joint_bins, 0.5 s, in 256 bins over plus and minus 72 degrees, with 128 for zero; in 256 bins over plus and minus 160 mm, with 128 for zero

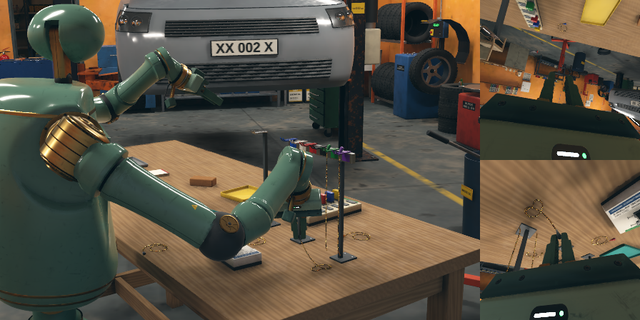R joints 58 24 -45 86 90 -103 7, 579 -115 82, 23 35 -91, -91 41 -6, 7. L joints 76 64 -41 130 89 -118 99, 516 332 355, 81 15 -57, -19 98 -1, 20. Torso joints 334. Base. Camera -12 -1381 595, 32 92 -23, 94 -33 -2

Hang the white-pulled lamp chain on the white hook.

146 127 123 147 133 115 181 0 128 128 128 128 128 128 128 47 128 128 128 128
